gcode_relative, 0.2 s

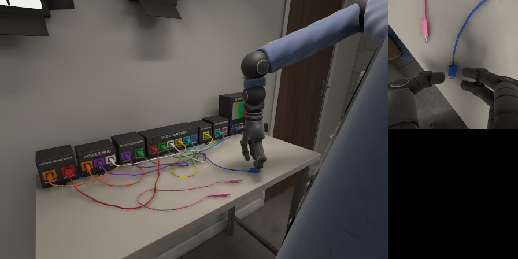R 530 -355 41, -4 -8 -100, 86 -52 1, 32, tips 0 -28 158, 15 26 160, -15 26 160. Base. Camera 82 250 423, 77 -55 -33, -58 -81 0

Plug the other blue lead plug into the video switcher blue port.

G91 G1 X-0.4 Y0.1 Z-3.7 A-0.2 B0.5 C-0.5 S31.6
